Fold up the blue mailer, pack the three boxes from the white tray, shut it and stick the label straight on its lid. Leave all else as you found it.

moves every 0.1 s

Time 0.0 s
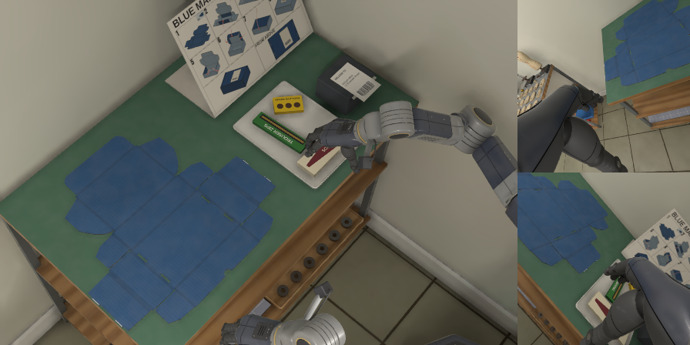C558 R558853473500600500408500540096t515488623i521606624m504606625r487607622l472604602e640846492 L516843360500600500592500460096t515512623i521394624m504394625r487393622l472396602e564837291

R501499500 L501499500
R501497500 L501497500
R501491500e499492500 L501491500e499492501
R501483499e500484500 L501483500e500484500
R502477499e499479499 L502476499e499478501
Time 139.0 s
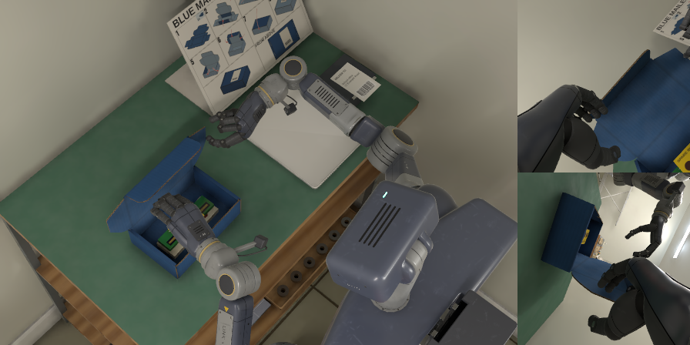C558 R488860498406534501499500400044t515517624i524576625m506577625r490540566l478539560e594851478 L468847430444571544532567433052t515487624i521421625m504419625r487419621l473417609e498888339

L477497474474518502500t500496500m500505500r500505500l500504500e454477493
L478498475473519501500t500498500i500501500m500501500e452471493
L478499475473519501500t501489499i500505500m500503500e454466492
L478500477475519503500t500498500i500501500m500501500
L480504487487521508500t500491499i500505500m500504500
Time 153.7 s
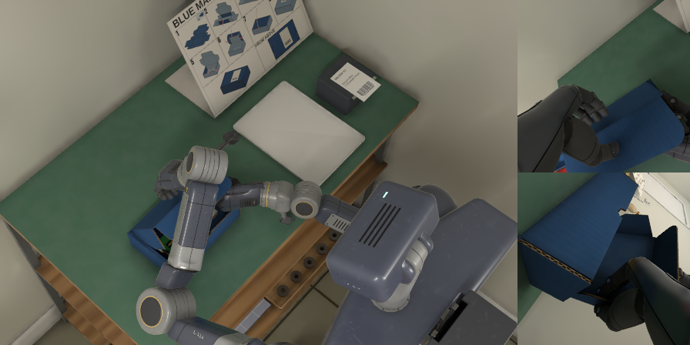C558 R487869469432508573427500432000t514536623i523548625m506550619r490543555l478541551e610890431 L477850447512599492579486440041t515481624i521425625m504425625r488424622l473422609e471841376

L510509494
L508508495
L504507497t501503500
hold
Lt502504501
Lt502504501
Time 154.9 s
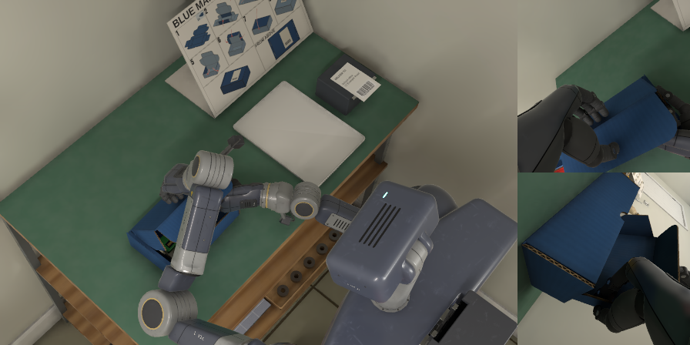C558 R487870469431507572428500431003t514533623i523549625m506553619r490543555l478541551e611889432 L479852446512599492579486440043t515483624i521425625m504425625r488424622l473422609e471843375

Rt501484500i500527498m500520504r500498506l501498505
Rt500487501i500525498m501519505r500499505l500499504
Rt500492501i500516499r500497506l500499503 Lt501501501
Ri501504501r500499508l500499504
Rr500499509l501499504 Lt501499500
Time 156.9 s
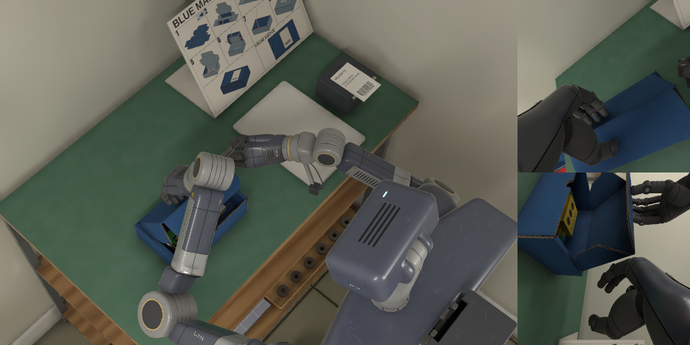C558 R504866489452564560414477455042t515518624i524575625m507575625r490540566l479539560e618872459 L479853446511599492578486440039t515478624i521425625m504425625r488424622l473422609e471844375

R458505522471515498500 Lt500502500
R456509517471515499500 Lt500502500
R455511512471516499500 Lt500502500
R454513506471515498500
R455514500471515498500
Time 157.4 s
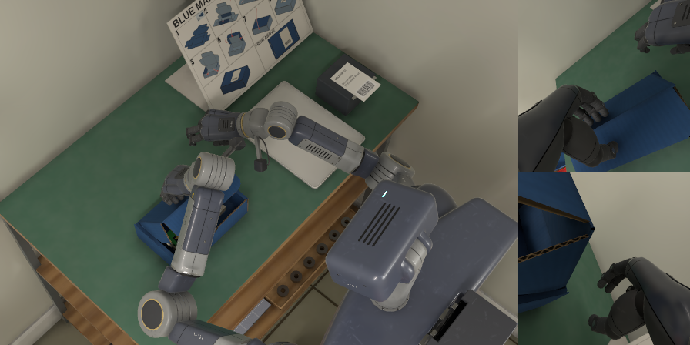C558 R480871497466590526406466497042t515518624i524575625m507575625r490540566l479539560e591865470 L479853446511599492578486440041t514481624i521425625m504425625r488424622l473422609e471844375

R457515491472515498500
R460516484472515498500e461491497
R464516478471515498500e465493494
R466516474471516498500e467496490
R468516471471515498500e469498487
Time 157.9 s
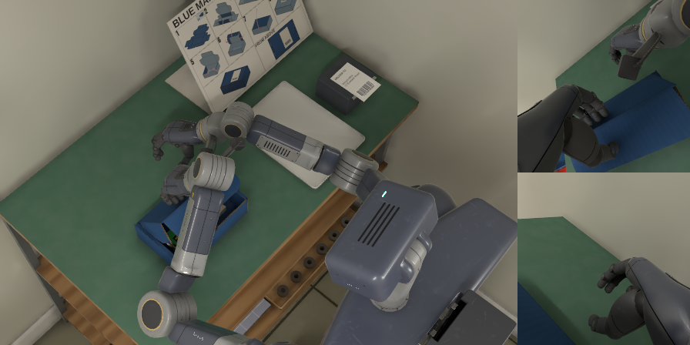C558 R459880487471594482411480540042t515518624i524575625m507575625r490540566l479539560e571860468 L479853446511599492578486439042t514481624i521425625m504425625r488424622l473422609e471844375

R473513474475513499500e474499487
R485507485486508499500
hold
R501500499
hold
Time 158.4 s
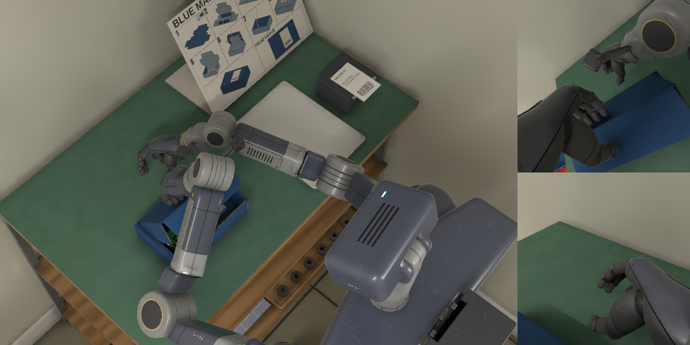C558 R451883479469588464416492554042t515518624i524575625m507575625r490540566l479539560e564860465 L479853446511599492578486439042t514481624i521425625m504424625r488424622l473422609e471844375

hold
R511499497501503500500 L506506498503503505500
R520499496501506500500 L511513497507506509500
R516499497500505501500 L510517497509505511500t501500500
L506517499510502512500e498518483
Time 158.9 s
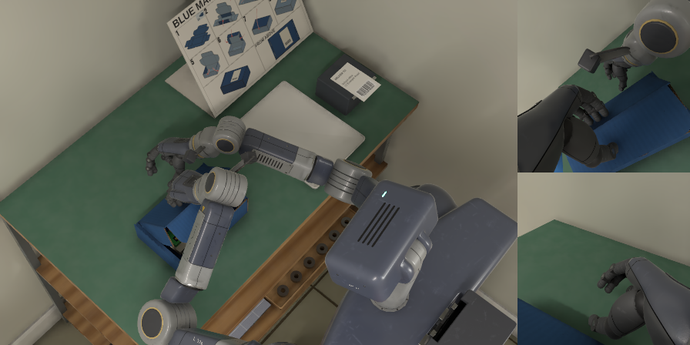C558 R456883478466588467419491559042t515518624i524575625m507575625r490540566l479539560e569864464 L481856446502600498576497435042t514482624i521425625m504424625r488424622l473422609e471850371

L503518501511501512500
L501518501511500512500
L502518501511500513500t503499501
L503519500511500513500
R501499499 L504519498511500513500t502498501
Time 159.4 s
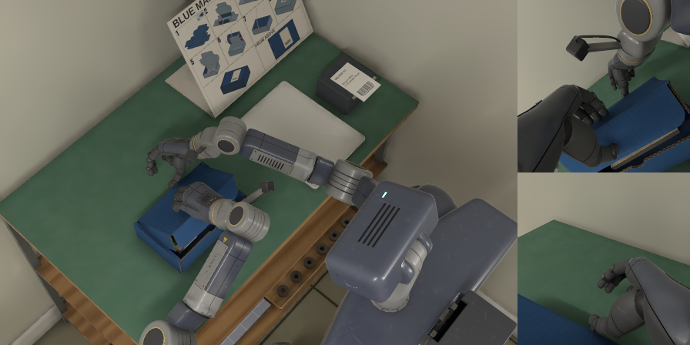C558 R457883478466588467420491559042t515519624i524575625m507575625r490540566l479539560e569864464 L482866447477595520571531437044t514484625i521425625m504425625r488424622l473422609e471860362

L505519496511500513500t502497500e504517480
L506520495511500513500t502496500e504516480
L507519494510500512500e505514482
L505512496503500503500t502495499
L502504499495500493500i500501501
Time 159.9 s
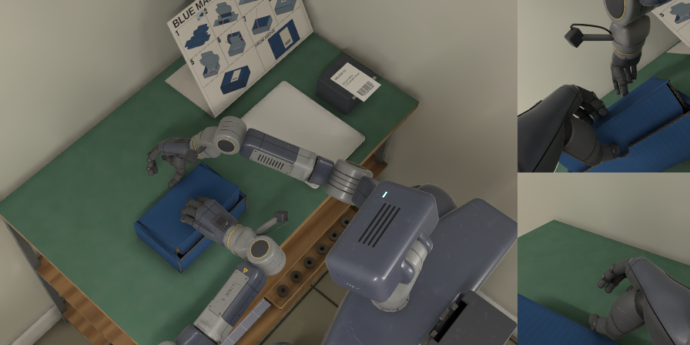C558 R457883478466588467420491559041t515519624i524575625m507575625r490540566l479539560e569864464 L484874445461585535564552444045t515483625i521424625m504423625r488424622l473422609e473867353

L501500499490500488500t501495499
Rt501498500 L501500499489500487500i500501500m500501500r500503500l500503500
L501500499489500487500t499493499i500503499m500503499r500504500l500504500
L502501499489500487500t499492499
L502503499488500487500t499494499
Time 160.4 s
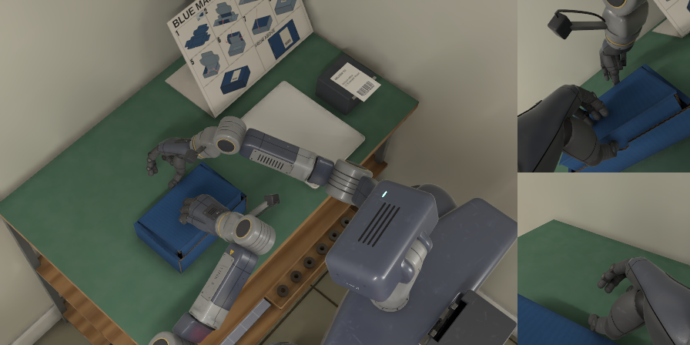C558 R457883478466588466420492559042t515518624i524575625m507575625r490540566l479539560e569864464 L485874444481597517573525436041t516479624i521424625m504422625r488427622l473426609e474864359

L502506499488500486500r500501500l500501500e498492511
L502507498488500485500t500498500r500502500l500501500
Rt500499500 L501507498489500487500l500502500
L501507498493500492500t500506501i500501501m500500501r500496500l500496500
L501506498
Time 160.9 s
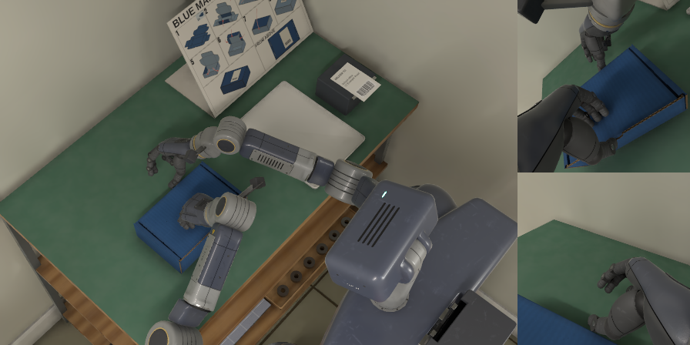C558 R457883478466588466420491559043t515518624i524575625m507575625r490540566l479539560e569864465 L486878443503600498575496434037t515477624i521424625m504425625r488429622l473426609e474861364

Rt500501500 L501504498500500500500i500501500
L501505499
hold
hold
R508486516504502502500t500504500i500496500m500497500 L499492496500511500500t500495500i500504500m500504500r500505500l500503500
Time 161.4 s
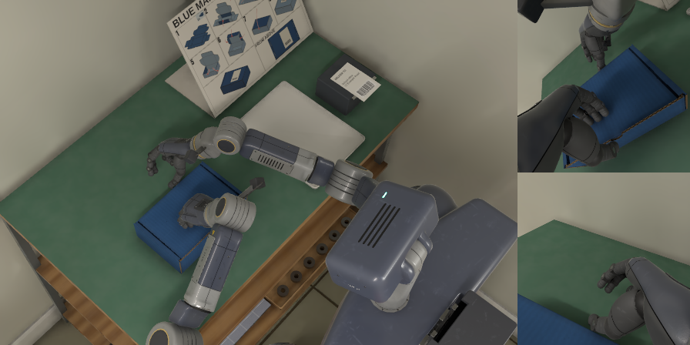C558 R457883478466588467420491559042t515519624i524575625m507575625r490540566l479539560e569864464 L486878443503600498575497434042t515481624i521425625m504425625r488425622l473423609e474862364

R517473531507503504500t500505500m500491500 L495481493501522500500m500505500l500504500
R526471536509503504500i500495500m500496500e520495512 L488475492503526500500i500504500m500505500l500504500
R532476533509503504500t500504500i500495500m500496500e525500509 L482479491503526500500t500497499i500501500m500501500l500503500
R539483529509503505500t499504500m500497500e530508503 L476486490503526501500t500491498i500504499m500502499
R544489525508503505500t499501500i500499500m500499500e534514497 L473492490503526501500t500499500i500501500m500501500
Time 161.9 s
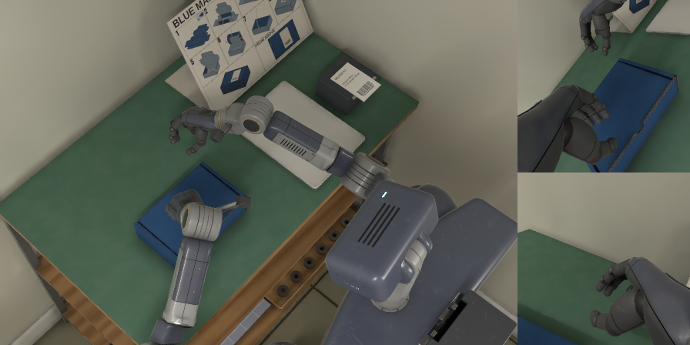C558 R471871496458589483425476561028t515525624i524568625m507568625r490540566l479539560e582865468 L479869439502600501538500408029t515474624i521430625m504430625r488430622l473428609e467860352

R547494522508503504500t500507498i499497499m500497499r500500499l500500499e536516492 L472495490503526500500t500496500i500502500m500502500
R548497520508503504500t500502500i500498500m500499500r500501500l500501500e535518487 L471496490502526500500t500504501i500500501m500500501
R549499517509503504500t501506499i500497500m500497500r500500499l500500499e535519482 L471497490503526500500
R551499516509503504500t501511497i499495499m499495498r500500497l500500498e533520478 L472498490503526500500m500499500
R551500514508503504500t500498500i500501500m500501500r499500500l500500501e531520474 L472498490503526501500
